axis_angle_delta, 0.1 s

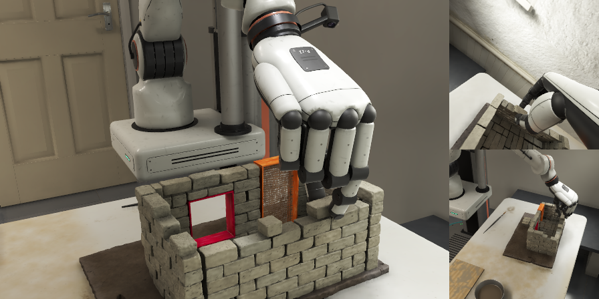R 74 713 128, 1 0 -100, -3 100 0, 7, tips 24 46 177, 25 83 179, 9 64 89, -15 61 79, -31 59 72. Camera 389 1142 362, -38 -87 -31, -91 41 -4

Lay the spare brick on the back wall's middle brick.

position: 0.0 0.0 -0.1; rotation: -0.85 -0.52 0.02 0.1; gripper: 0.8; thumb: -0.1 0.0 0.0; index: 0.0 0.1 0.0; middle: 0.0 0.0 0.0; ring: 0.0 0.0 0.0; little: 0.1 0.0 0.0
